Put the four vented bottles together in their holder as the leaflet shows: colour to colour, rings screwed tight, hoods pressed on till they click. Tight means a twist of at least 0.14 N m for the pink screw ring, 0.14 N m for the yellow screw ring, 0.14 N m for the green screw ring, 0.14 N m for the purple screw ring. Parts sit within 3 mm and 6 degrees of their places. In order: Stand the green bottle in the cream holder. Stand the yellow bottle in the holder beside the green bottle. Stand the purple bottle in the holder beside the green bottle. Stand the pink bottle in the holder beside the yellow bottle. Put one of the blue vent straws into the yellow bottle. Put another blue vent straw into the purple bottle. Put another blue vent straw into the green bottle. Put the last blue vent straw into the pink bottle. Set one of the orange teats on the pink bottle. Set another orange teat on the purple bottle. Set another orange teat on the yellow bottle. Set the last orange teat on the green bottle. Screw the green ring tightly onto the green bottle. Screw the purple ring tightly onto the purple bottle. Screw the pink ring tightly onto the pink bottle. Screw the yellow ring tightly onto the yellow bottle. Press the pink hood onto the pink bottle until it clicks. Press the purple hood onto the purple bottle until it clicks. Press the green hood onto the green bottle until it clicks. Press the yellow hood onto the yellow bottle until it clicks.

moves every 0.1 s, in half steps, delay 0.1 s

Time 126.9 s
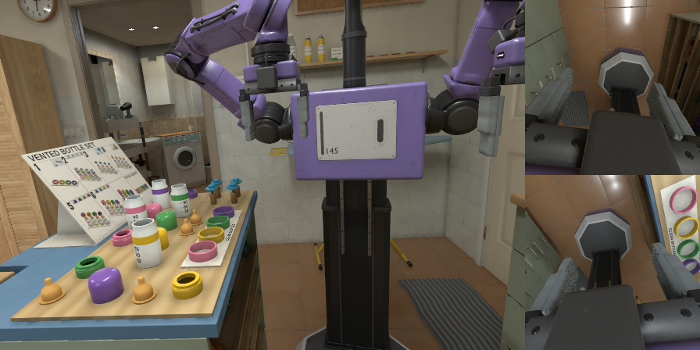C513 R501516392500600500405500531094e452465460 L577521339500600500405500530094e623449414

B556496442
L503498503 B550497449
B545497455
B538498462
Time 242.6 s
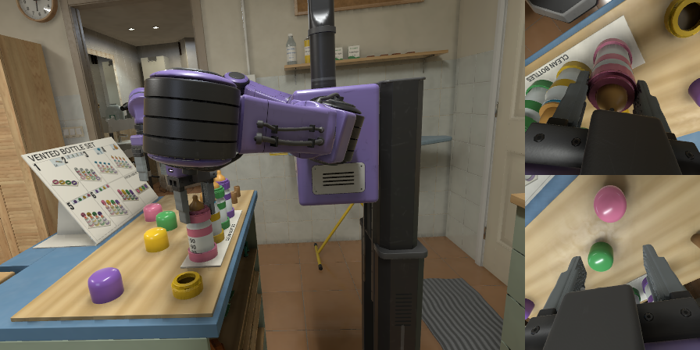C513 R412548475500600500549501587072e475484530 L457559410500600500430500429055e480502329

L500498500500500500514
L500498500500500500511
hold
hold
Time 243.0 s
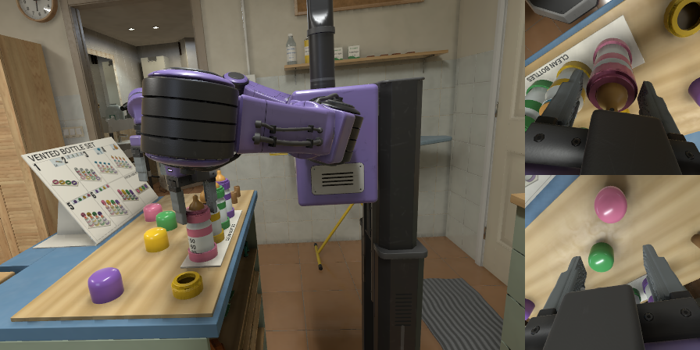C513 R411548476500600500549500587072e475484530 L457558410500600500430500429066e480502329

L500498500
L500488500
L501470499500498500500
L501442496500488500500
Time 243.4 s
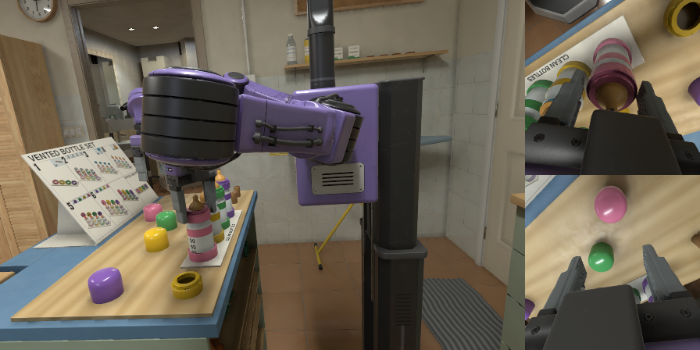C513 R411548475500600500549500587072e475484530 L457558410500600500430500429066e480501329

L501420493500472500500
L499418487500446500500
L499430482500424500500
L499454476500406500500e528474489
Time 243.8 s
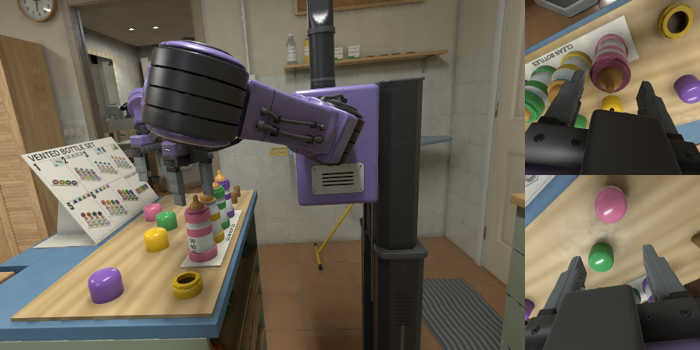C513 R411548475500600500549500587072e475484530 L457546408500600500441500419066e482495328

L499474473499398499500e527482487
L500490472499394499500e527490485
L499498470499394499500e528490486
L500502472500394500500e530498482
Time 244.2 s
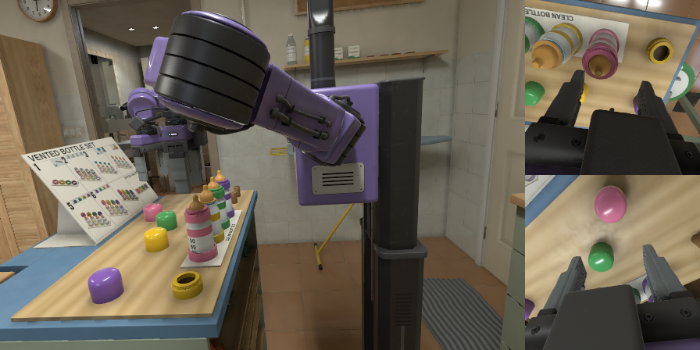C513 R411548475500600500549500587072e475484530 L457540404500600500496500400066e488491326

L500504472500392500505
L500504472500392500500
L499504473499392499500
L499504473499394499500
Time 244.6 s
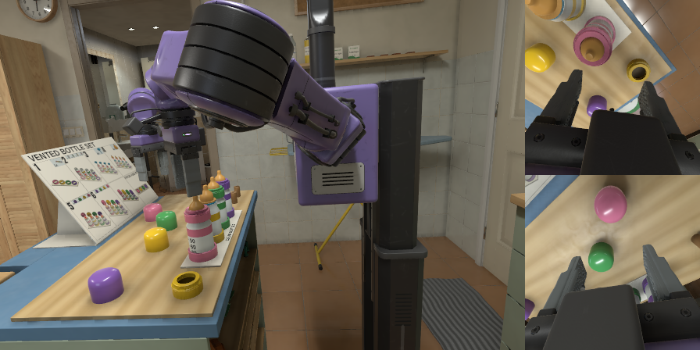C513 R411548475500600500549501587072e475484530 L457540399500600501558500419071e493491323

L499504473499392499500
L497504472497392500500e521506487
L499504470499392499500
L499504470499394499500
